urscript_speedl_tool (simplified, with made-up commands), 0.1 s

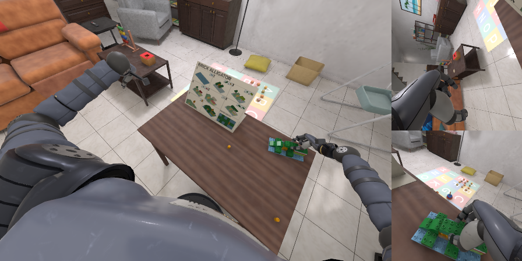R 547 662 328, -38 91 15, 34 -1 94, 14, tips 15 26 124, 15 66 125, 6 45 63, -10 43 56, -22 42 51. L -350 429 567, -57 82 11, -19 0 -98, 34, tips 15 -13 124, 15 -80 125, 6 -44 74, -10 -40 66, -21 -39 59. Base. Camera 730, 0 84 54, 100 0 0

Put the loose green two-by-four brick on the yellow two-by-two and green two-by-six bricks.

right: speedl(in_tool([0.006, 0.002, 0.002, 0.00, 0.00, 0.00]), a=5)
right: rq_move(255)
right: set_thumb([0.000, 0.000, 0.000])
right: set_index([0.000, 0.000, 0.000])
right: set_middle([0.000, 0.000, 0.000])
right: set_ring([0.000, 0.000, 0.000])
right: set_little([0.000, 0.000, 0.000])
left: speedl(in_tool([0.000, 0.000, 0.000, 0.00, 0.00, 0.00]), a=5)
left: rq_move(166)
left: set_thumb([0.000, 0.000, 0.000])
left: set_index([0.000, 0.000, 0.000])
left: set_middle([0.000, 0.000, 0.000])
left: set_ring([0.000, 0.000, 0.000])
left: set_little([0.000, 0.000, 0.000])
set_base([0.000, 0.000, 0.00])
